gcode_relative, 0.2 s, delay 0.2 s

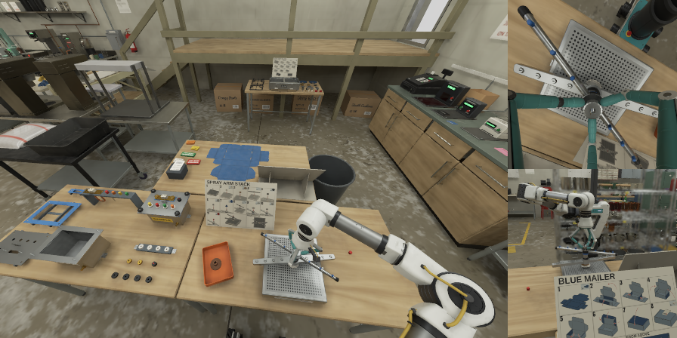R 489 -149 158, 0 1 -100, 1 100 1, 31, tips 0 -21 167, 19 11 168, -19 11 168. Base. Camera 172 3 981, 72 9 -68, 13 -99 0

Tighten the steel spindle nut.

G91 G1 X0.0 Y0.0 Z0.0 A0.1 B0.0 C23.4 S35.7
M100 (index) 0.3 0.4 -0.9
M100 (middle) -1.2 1.2 -0.9
